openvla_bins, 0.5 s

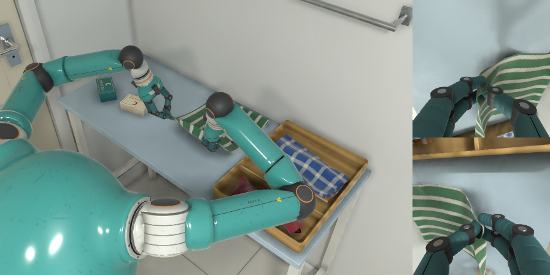R 27 15 1275, -3 41 91, -63 70 -33, 0, tips 0 -6 146, 12 4 146, -12 3 147. L -133 -81 1375, 36 64 68, 63 -70 33, 0, tips 0 6 146, 12 -1 145, -12 -3 147. Base. Camera 966, 1 -73 -68

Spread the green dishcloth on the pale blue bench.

101 175 129 94 119 140 0 128 128 128 128 128 128 128 128 128 101 175 129 105 109 148 0 128 128 128 128 128 128 128 128 128 128 128 128
